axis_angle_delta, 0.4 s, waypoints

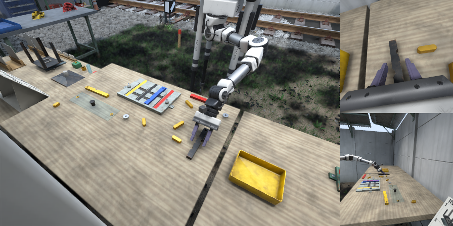R 944 236 23, 72 0 -70, -1 -100 -1, 48. Base. Camera 1379 357 615, -61 -38 -70, -52 85 0

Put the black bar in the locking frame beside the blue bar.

position: 0.0 0.0 0.0; rotation: -0.84 -0.12 0.53 0.2; gripper: 0.0
